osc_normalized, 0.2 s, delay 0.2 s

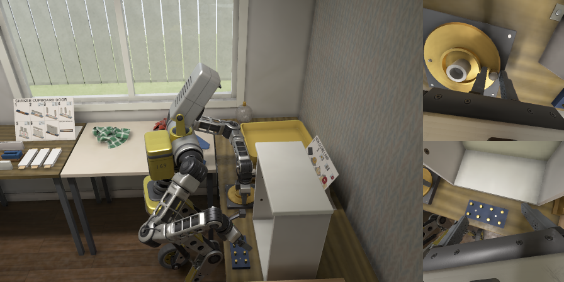R 187 -437 162, 55 15 -82, 26 -97 0, 110. L 316 -112 42, 0 0 -100, -23 -97 0, 27. Base. Camera -136 -1310 1231, 20 81 -55, 97 -24 -1

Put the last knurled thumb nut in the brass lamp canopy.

[0.000, 0.000, 0.000, 0.000, 0.000, 0.000, -1.00, 0.004, 0.012, 0.102, 0.000, 0.000, 0.000, 0.43, 0.000, 0.000, 0.000]
